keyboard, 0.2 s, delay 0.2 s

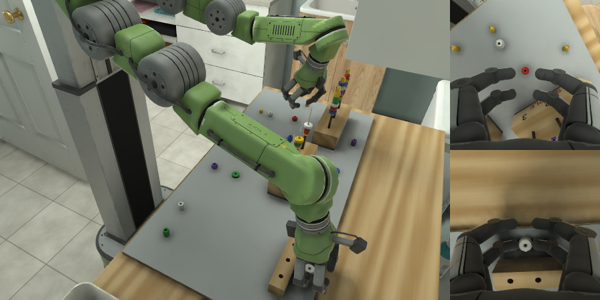R 193 634 359, 22 97 -12, -50 0 -87, 18, tips 18 -17 130, 18 17 131, -18 18 130, -18 -18 130. L 233 560 903, -13 96 26, 89 0 45, 26, tips 18 21 131, 18 -21 130, -18 -21 131, -18 20 130. Base. Camera 649, 0 64 77, 100 0 0

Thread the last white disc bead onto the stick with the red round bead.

R> x18 thumb 0 6 -4 index 0 -10 -8 middle 0 -11 -9 ring 0 11 -9 L> x1
